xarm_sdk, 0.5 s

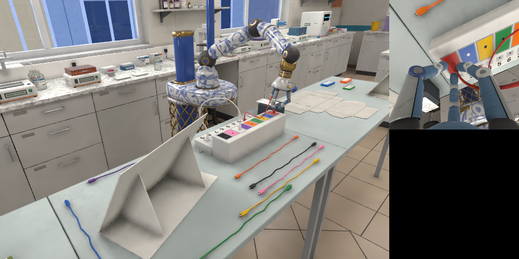R 568 -19 146, -13 -16 -98, -78 -59 20, 19, tips 0 -23 147, 13 7 147, -13 8 147. Base. Camera 1212 -1096 593, -69 58 -42, 66 75 -4
arm.set_servo_cartesian([568.2, -19.2, 145.8, 168.5, -3.0, -52.1])
arm.set_gripper_position(113)
arm.move_thumb(0.0, -22.6, 146.5)
arm.move_index(12.9, 6.6, 146.9)
arm.move_middle(-13.2, 7.7, 147.0)
base.move(0.0, 0.0, 0.0)

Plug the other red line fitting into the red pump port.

arm.set_servo_cartesian([563.5, -23.5, 147.8, 169.8, -0.5, -52.2])
arm.set_gripper_position(114)
arm.move_thumb(0.0, -22.3, 146.7)
arm.move_index(13.0, 7.1, 147.0)
arm.move_middle(-13.2, 7.5, 147.0)
